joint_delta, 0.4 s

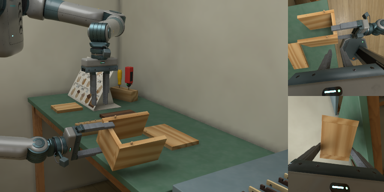R joints -24 17 -9 106 132 -18 -6, 482 -168 129, 88 48 -2, -23 38 -90, 119. L joints 80 3 -95 105 78 -87 42, 452 -107 253, 0 0 -100, -88 -48 0, 36. Torso joints 879. Base. Camera 525 -1381 599, 7 97 -25, 100 -7 3

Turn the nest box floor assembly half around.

R513566460527656546743490 L500501500501499500501500 B500500500
